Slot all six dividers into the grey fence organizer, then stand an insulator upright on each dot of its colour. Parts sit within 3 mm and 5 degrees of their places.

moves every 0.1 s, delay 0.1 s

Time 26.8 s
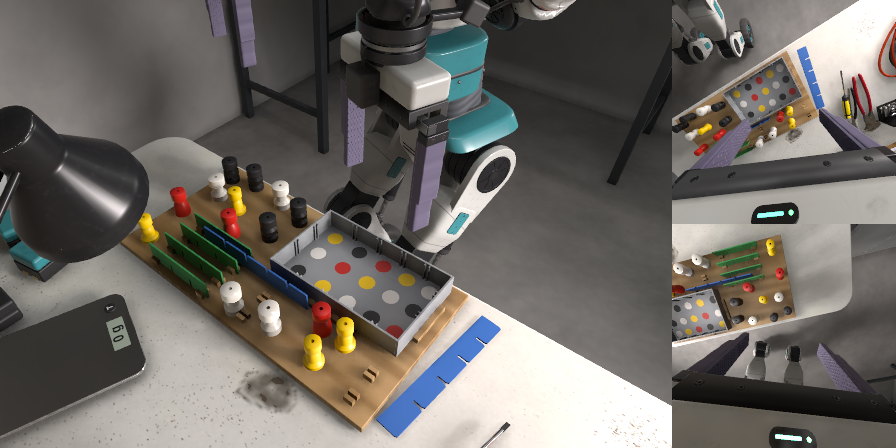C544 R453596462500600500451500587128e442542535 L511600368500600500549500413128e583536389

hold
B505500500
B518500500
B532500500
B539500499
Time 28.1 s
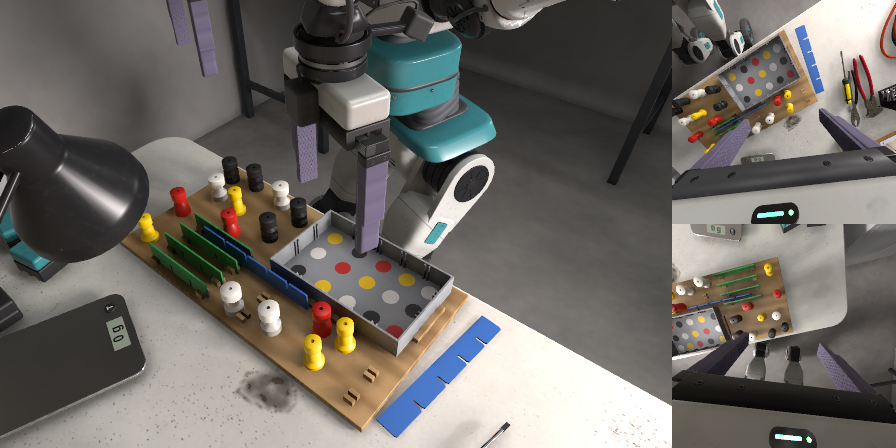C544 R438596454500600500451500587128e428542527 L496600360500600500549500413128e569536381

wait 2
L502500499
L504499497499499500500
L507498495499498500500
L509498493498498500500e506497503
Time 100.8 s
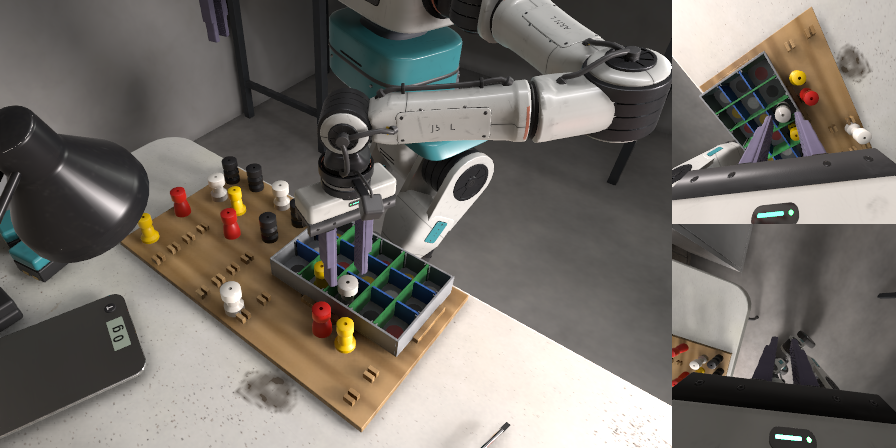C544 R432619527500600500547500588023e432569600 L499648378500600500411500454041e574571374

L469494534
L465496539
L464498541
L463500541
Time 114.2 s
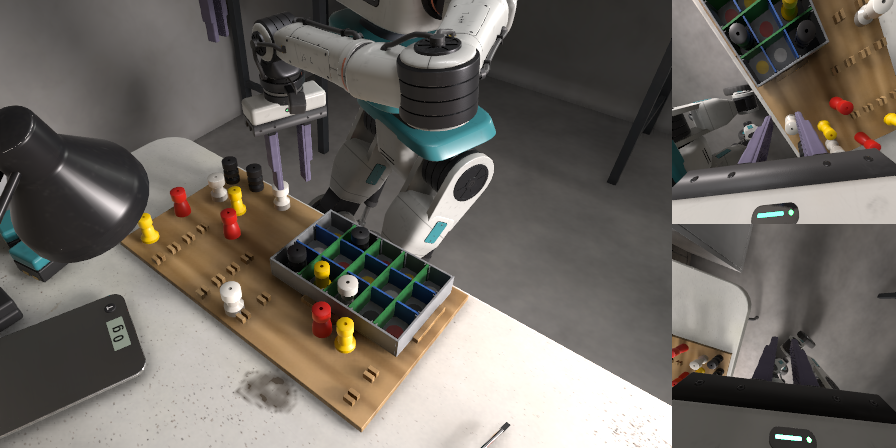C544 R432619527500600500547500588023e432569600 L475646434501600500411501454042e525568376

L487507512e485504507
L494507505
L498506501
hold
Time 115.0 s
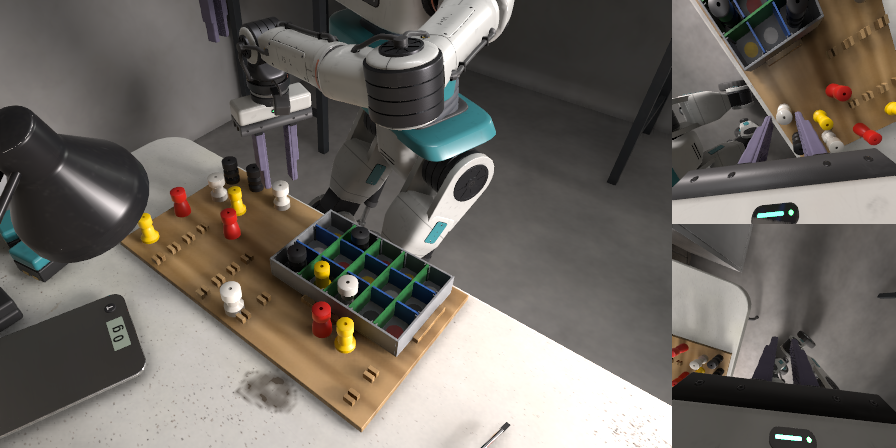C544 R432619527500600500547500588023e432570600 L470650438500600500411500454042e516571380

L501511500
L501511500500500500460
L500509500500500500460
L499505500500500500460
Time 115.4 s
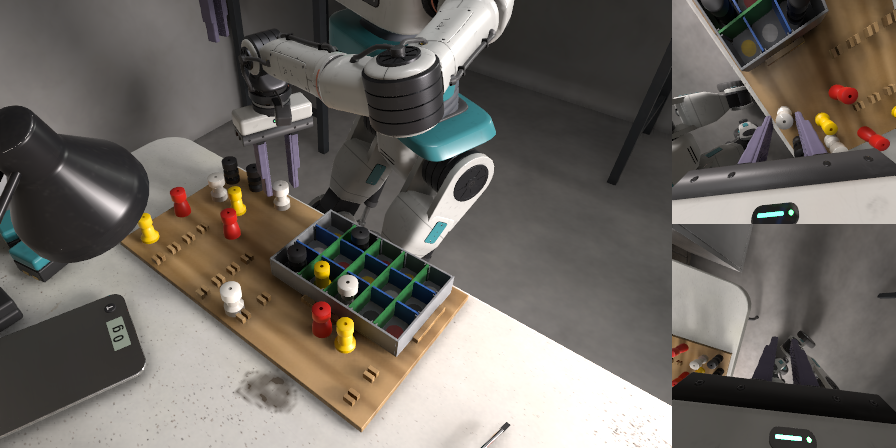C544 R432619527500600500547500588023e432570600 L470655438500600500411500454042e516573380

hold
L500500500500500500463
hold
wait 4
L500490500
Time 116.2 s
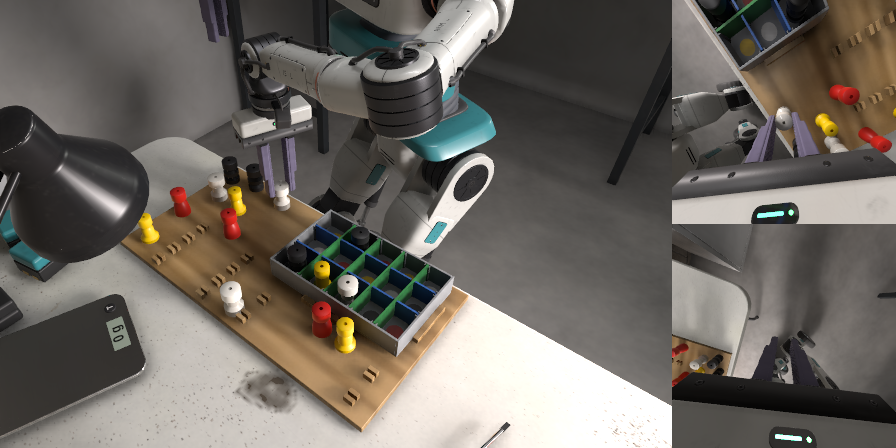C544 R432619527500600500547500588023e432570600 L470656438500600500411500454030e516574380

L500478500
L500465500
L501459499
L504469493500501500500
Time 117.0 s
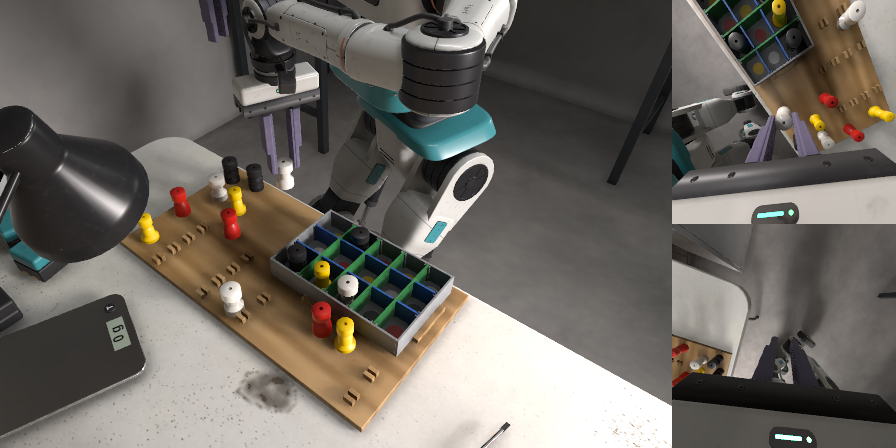C544 R432619527501600500547500588023e432569600 L475637429500600500410500457030e525564376

L525498454499505500500
L523501458499504499500
L520503465499504499500
L514505475
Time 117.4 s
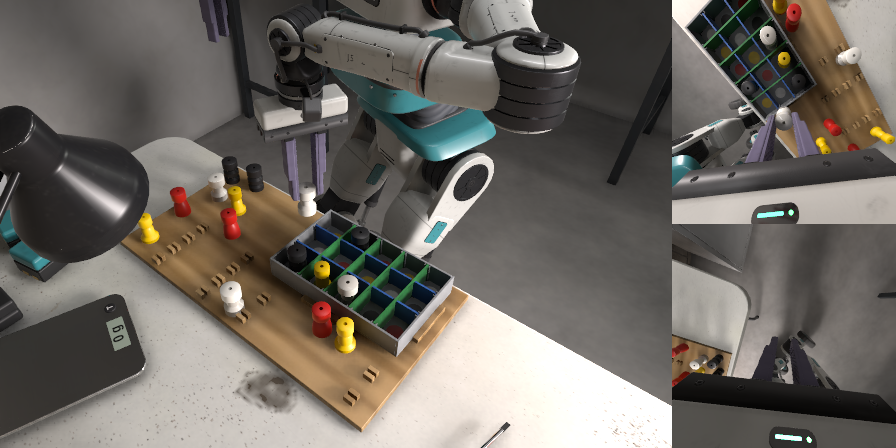C544 R432619527500600500547500588023e432569600 L485637410500600500407500463030e548566371

L508507485500502500500
L504507493
L501506498
L500504500
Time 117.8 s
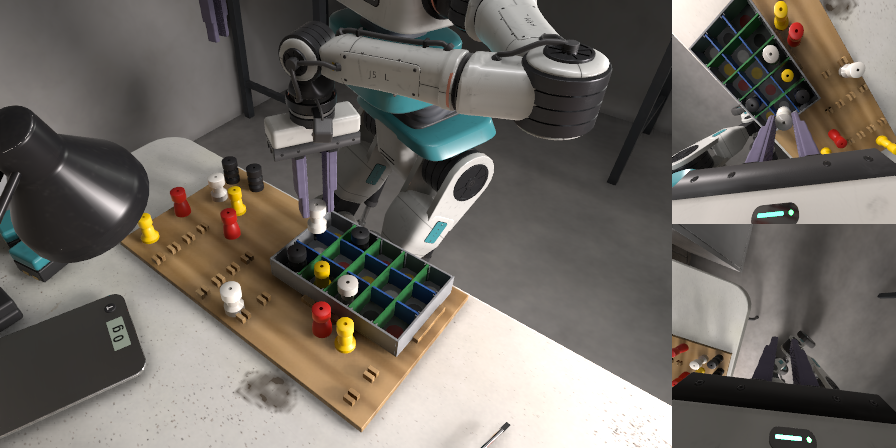C544 R432619527500600500547500588023e432569600 L489639404500600500406500466030e556568371

hold
hold
hold
L500507500
L500516500
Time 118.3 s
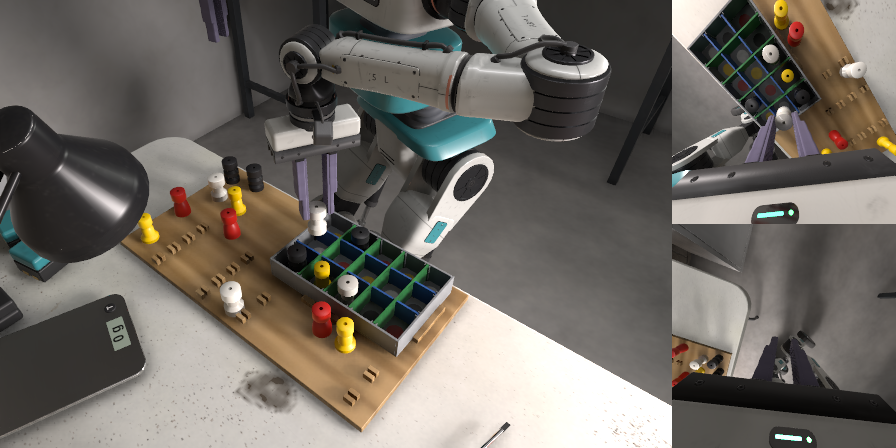C544 R432619527500600500547500588023e432569600 L489640404500600500406500466030e556568371

L500523499
L500526499e496505499
L500523500
L500517500500500500510
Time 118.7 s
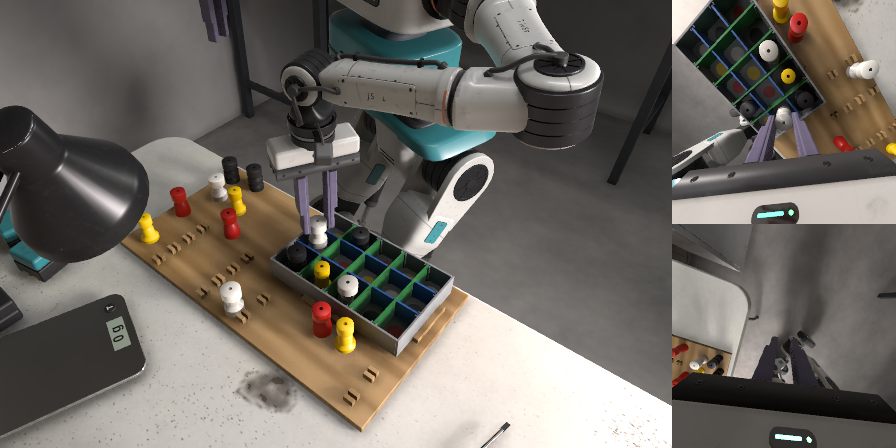C544 R432619527500600500547500588023e432570600 L489649404500600500406500466030e555571371

L500511500
L500505500
hold
L500500500
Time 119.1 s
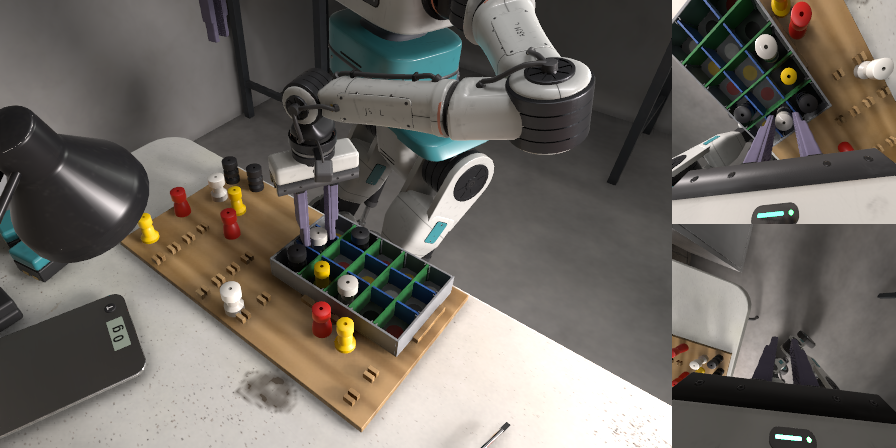C544 R432619527500600500547500588023e432570600 L489655404500600500406500466040e554572371

hold
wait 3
L500489500
L499479501
L492480503
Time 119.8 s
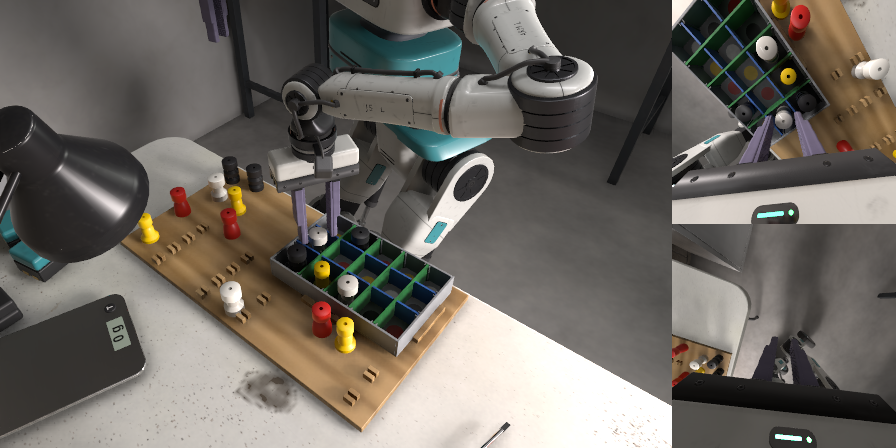C544 R432619527500600500547500588023e432570600 L489652404500600500406500466040e555572371

L482487506500500500497
L467492511
L454494516
L447497519e442495511
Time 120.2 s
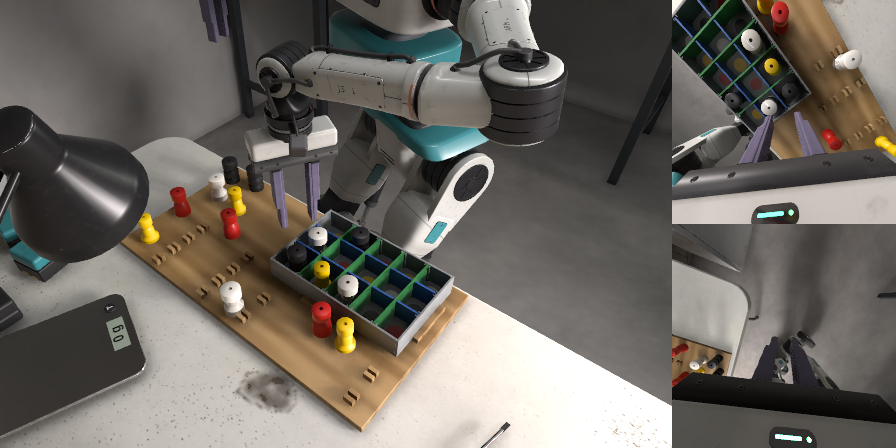C544 R432619527500600500547500588023e432570600 L478646408500600500406500466037e546570371

L445499519
L450502517
L458505515
L470507510
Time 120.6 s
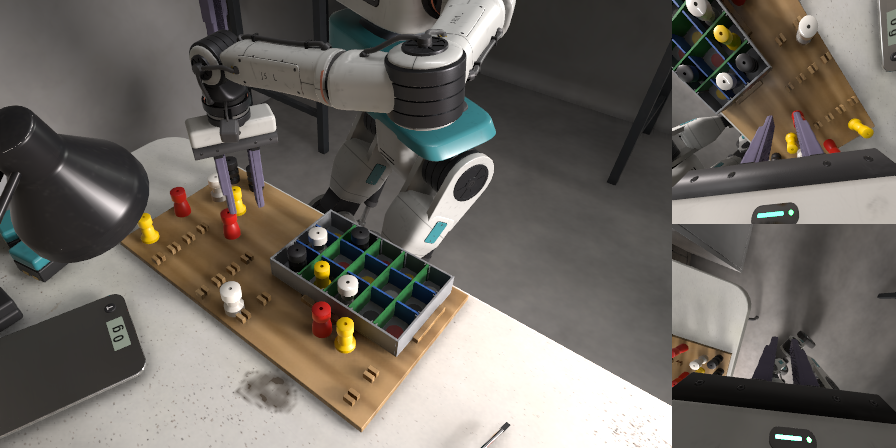C544 R432619527500600500547500588023e432570600 L456646416501600500406501466037e522569378

L481508506
L491508502
L498507500
L500504499
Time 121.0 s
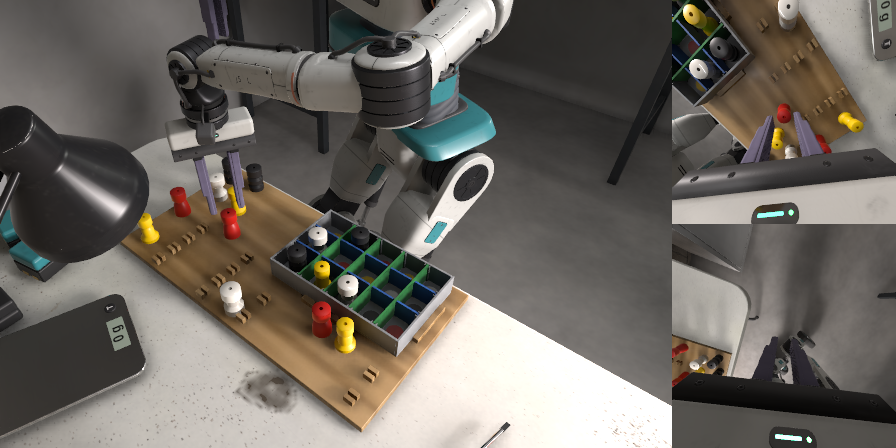C544 R432619527500600500547500588023e432570600 L448649418501600500406501466037e513571382

hold
L500500500
hold
L500501500
L501504500
L501508500
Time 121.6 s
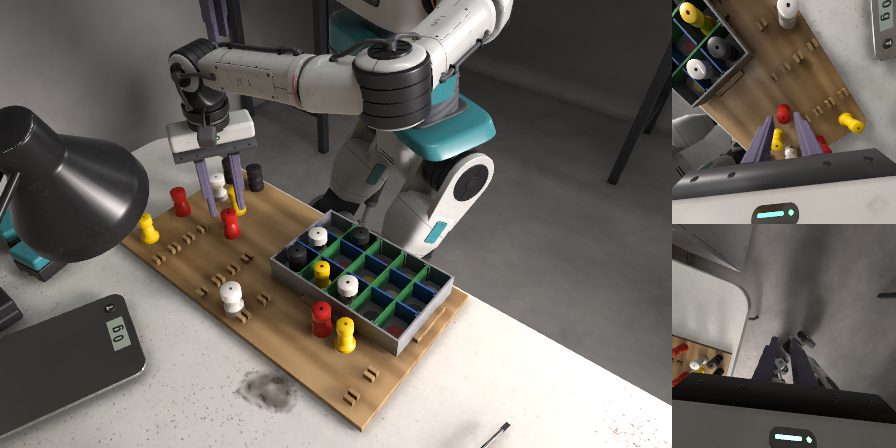C544 R432619527500600500547500588023e432570600 L448650418500600500406500466037e513572382

L500511500
L500511500500500500463
L500508500
L500504500
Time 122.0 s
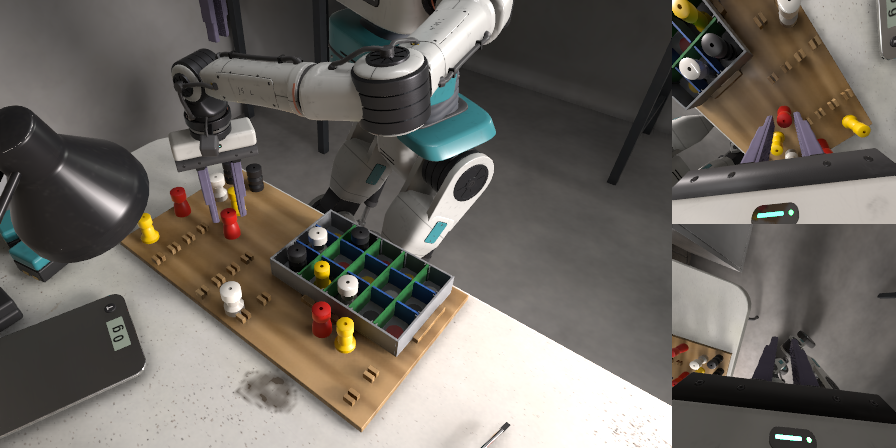C544 R432619527500600500547500588023e432570600 L449654418500600500406500466037e513574382

L500502500
hold
hold
hold
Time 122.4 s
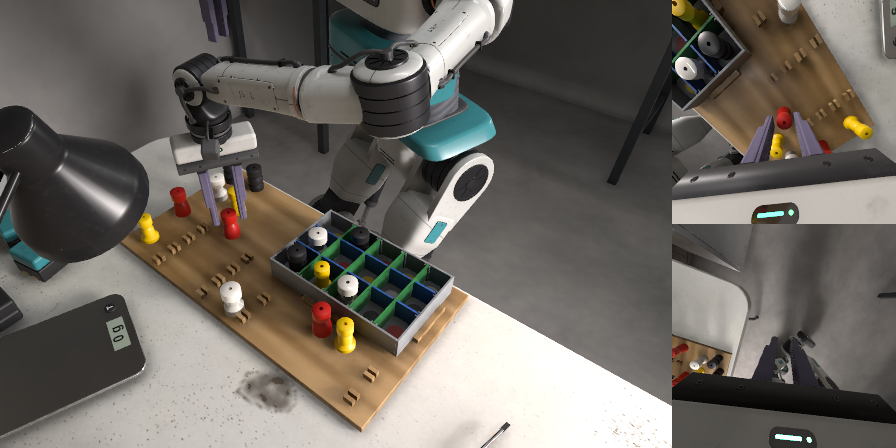C544 R432619527500600500547500588023e432570600 L449656418500600500406500466037e513575382

hold
hold
hold
L500490500
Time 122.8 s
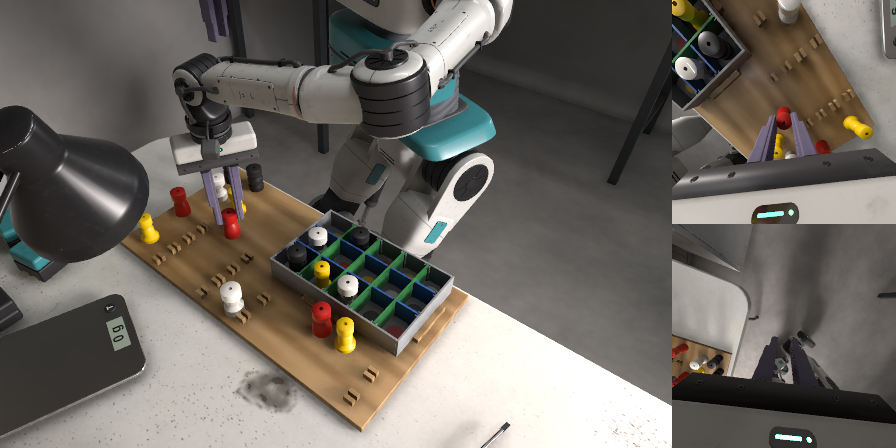C544 R432619527500600500547500588023e432570600 L449656418500600500406500466026e513575382

L500478500e500486499
L499465500
L501459500
L508469497500501499500
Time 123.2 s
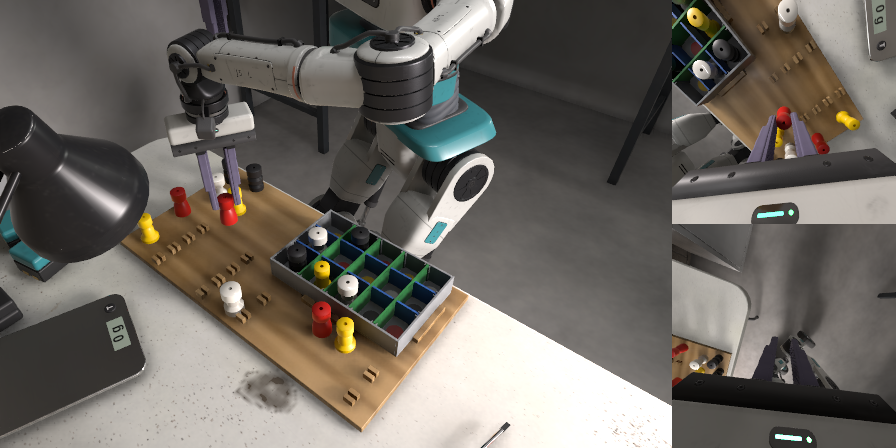C544 R432619527500600500547500588023e432570600 L448644418500600500406500466026e513570382

L517484492500502499500
L531492486500505500500
L544494480500507500500
L552495477500507500500e554497482
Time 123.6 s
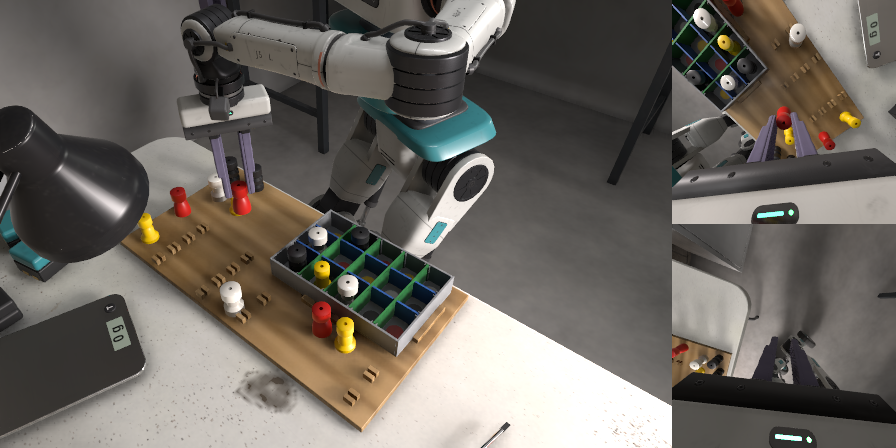C544 R432619527501600500547500588023e432570600 L459637414500600500404500471026e521566378

L554497476500508499500
L555500476500508499500
L554501476500508499500
L549502479500507499500
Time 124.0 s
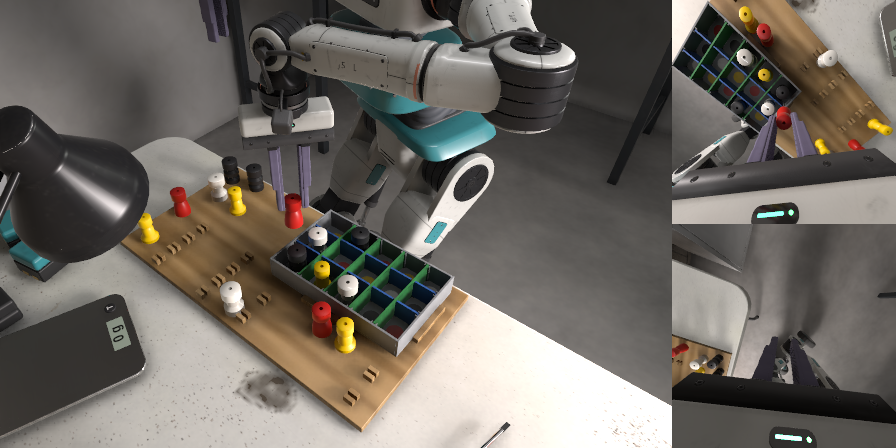C544 R432619527501600500547500588023e432570600 L482636403499600500402499482026e547566371

L541504482500506499500
L529505487500504499500
L518506492500503499500
L508507496
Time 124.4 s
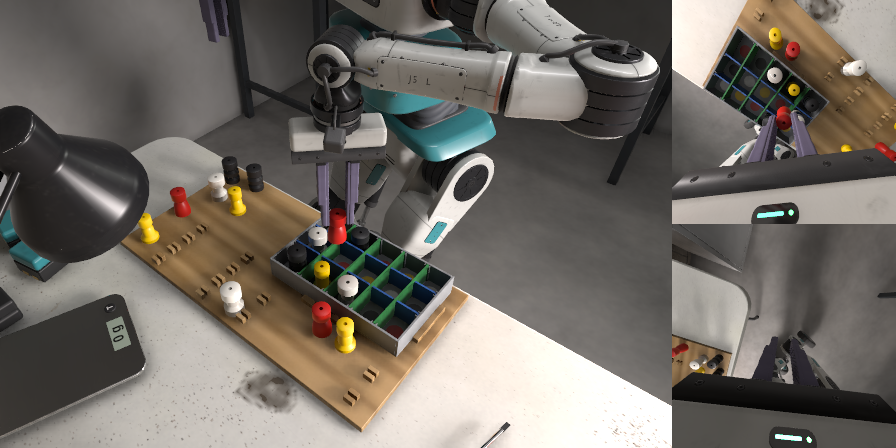C544 R432619527501600500547500588023e432570600 L498638396499600500400499490026e569569372

L503506499
L500503500
hold
hold
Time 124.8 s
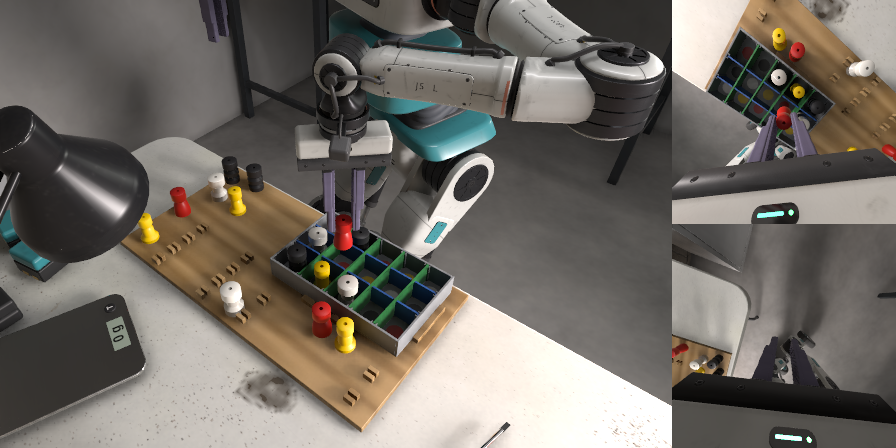C544 R432619527500600500547500588023e432570600 L499640396500600500400500491026e571570373

L500508500
L500517500
L500524500
L500526500
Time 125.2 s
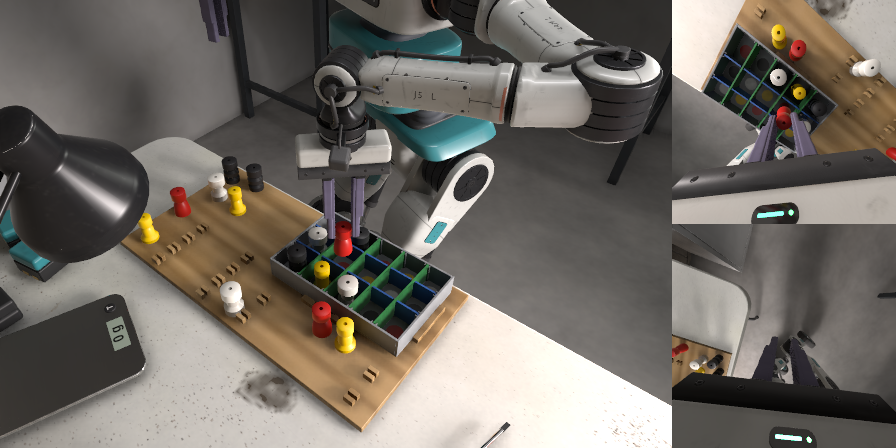C544 R432619527500600500547500588023e432570600 L499645396500600500400500491026e571570373

L500523500
L500518500500500500510
L500511499
L500505499
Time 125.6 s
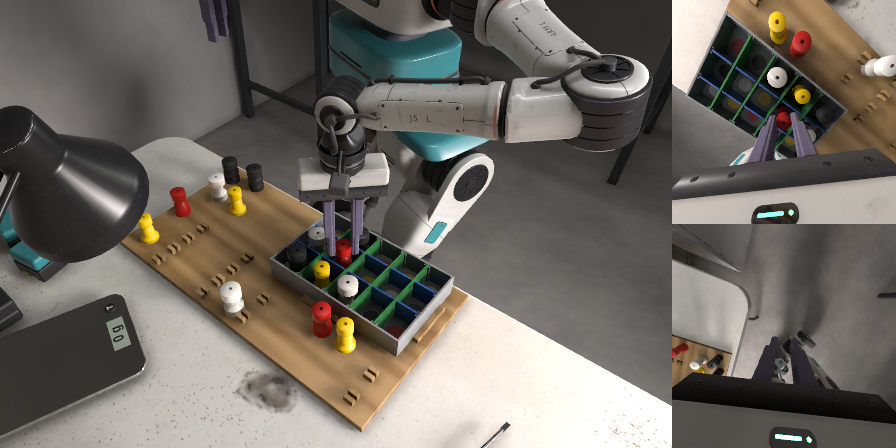C544 R432619527500600500547500588023e432570600 L499654396500600500400500491026e569573373

hold
hold
hold
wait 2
L500489501
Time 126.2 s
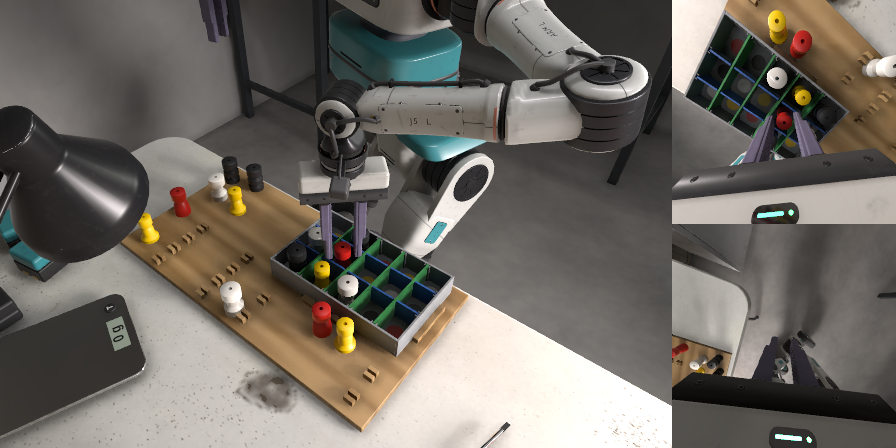C544 R432619527500600500547500588023e432570600 L499655395500600500400500491036e569573373

L499479499e502492500
L497480491500501500500
L495487480500502500500
L490491464500504500500
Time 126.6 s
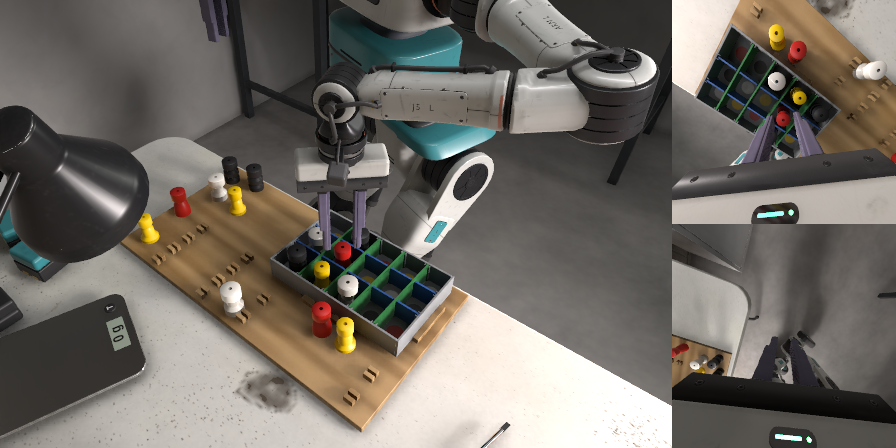C544 R432619527500600500547500588023e432569600 L498648393500600500400500492036e570571373

L486494450500506500500
L486499448500507500500
L488504453499506500500
L491507467499504500500
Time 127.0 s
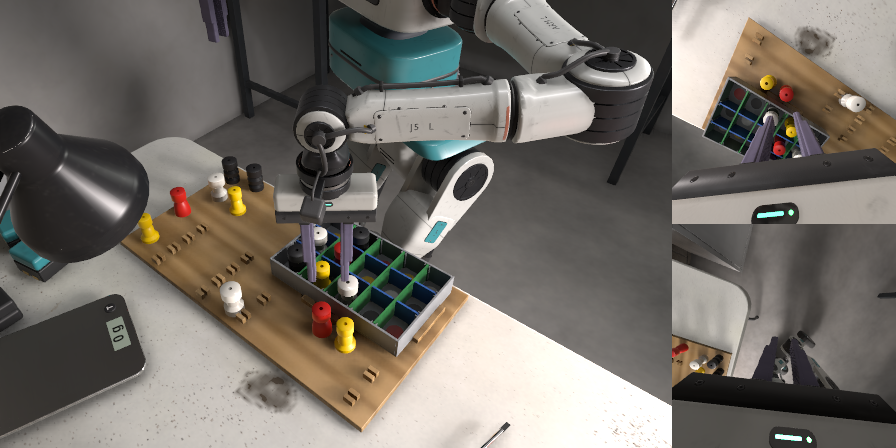C544 R432619527500600500547500588023e432569600 L493646372500600500400500501036e568570372

L494509480499502500500
L497509490
L499507497
L500504500
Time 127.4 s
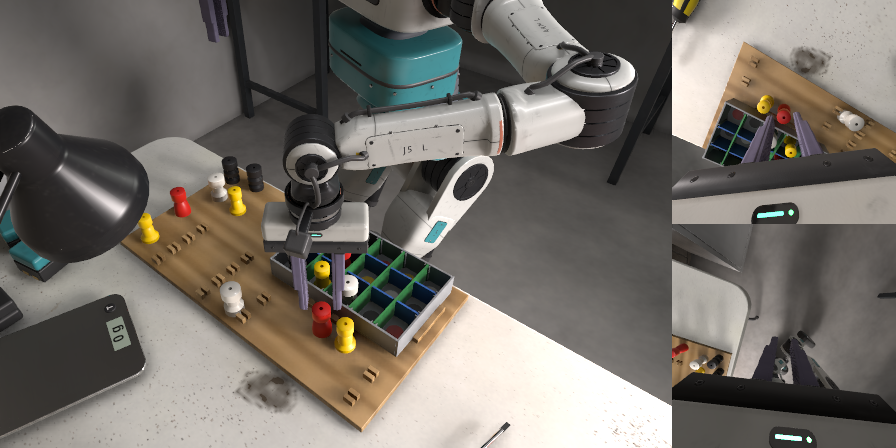C544 R432619527500600500547500588023e432569600 L491649364501600500400501504036e564571372

hold
hold
hold
L500504500500501500500
L501508500
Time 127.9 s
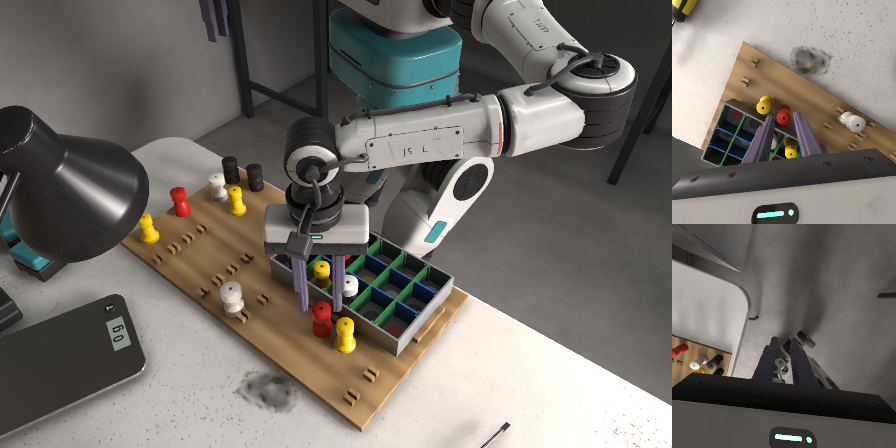C544 R432619527500600500547500588023e432569600 L491650365500600499400500504036e564572372

L501511500
L500511500500500500463
L500508500
L500504500
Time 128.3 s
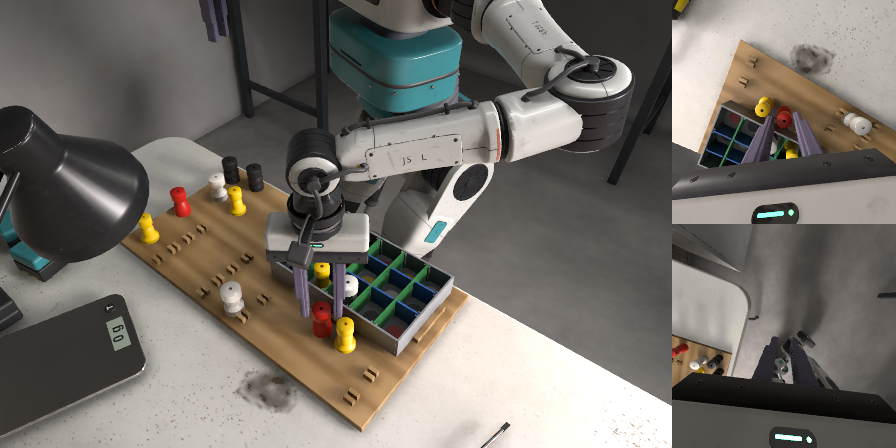C544 R432619527500600500547500588023e432569600 L491654365501600500400501505036e564573372

hold
L500501501
hold
hold
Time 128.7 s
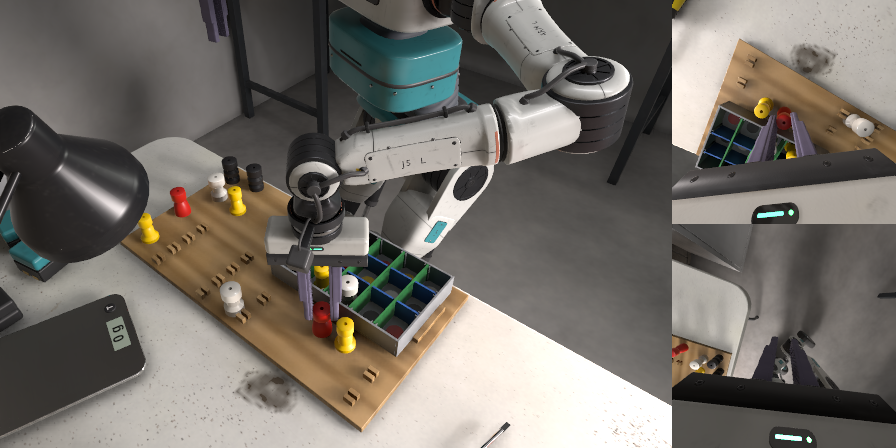C544 R432619527500600500547500588023e432569600 L491655365500600499400501505026e564573372

hold
hold
L500490500
L500478500
L500464500
